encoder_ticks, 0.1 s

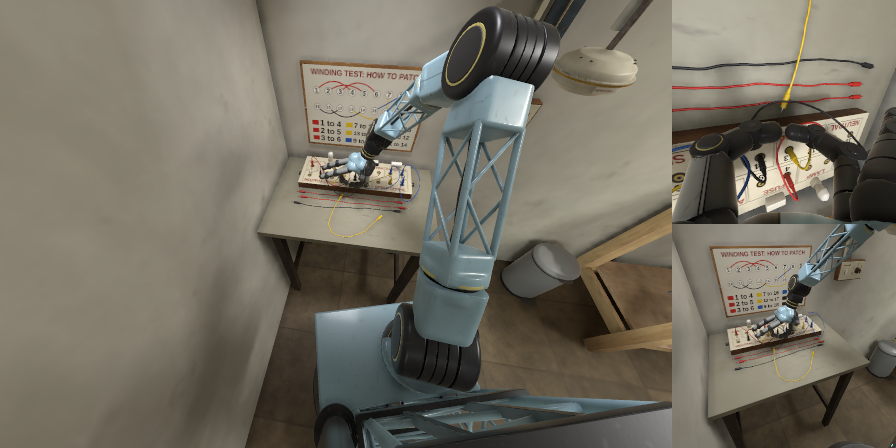R joints 19 39 20 104 17 37 -92, 739 55 72, 8 37 -93, 24 89 38, 3, tips 0 -14 157, 30 125 156, 0 11 159, -30 125 156. Torso joints 445. Base. Camera 12 194 787, 58 -7 -81, -12 -99 0
2262,2486,2270,3228,2236,2474,1005,3,0,-14,157,30,125,156,0,11,159,-30,125,156,445,0,0,2048

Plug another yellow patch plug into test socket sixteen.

2183,2435,2223,3267,2194,2468,1092,19,0,-22,158,30,125,157,0,20,160,-30,125,156,444,0,0,2048
